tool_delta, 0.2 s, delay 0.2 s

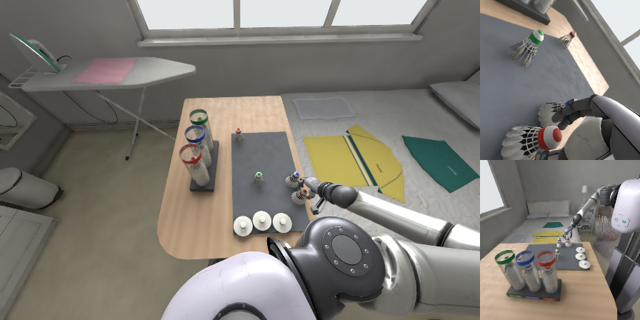R 273 647 254, 0 100 0, -35 0 94, 38, tips 13 13 105, 20 64 105, 5 64 105, -9 34 55. Base. Head -21 57. Camera 735, 0 84 54, 100 0 0

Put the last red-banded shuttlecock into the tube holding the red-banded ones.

R500500506500500500486t500507500i500493500m500492500r500500499 B500500500
